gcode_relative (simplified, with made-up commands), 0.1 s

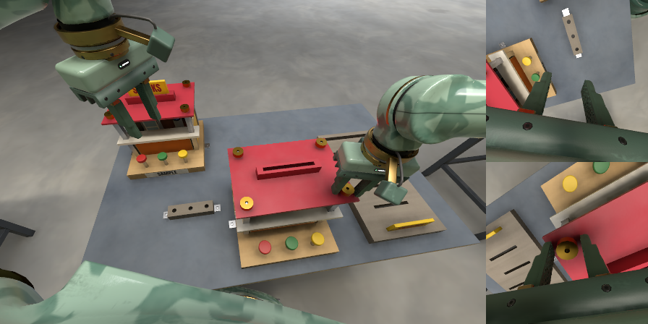R 380 -169 226, -1 0 -100, -7 100 1, 37. L 367 240 357, 0 0 -100, -98 22 0, 42. Base. Camera 147 14 583, 59 12 -80, 19 -98 0

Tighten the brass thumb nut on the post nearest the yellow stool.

T1 G91 G1 X0.0 Y0.0 Z0.0 A0.0 B0.0 C12.5 S36.8
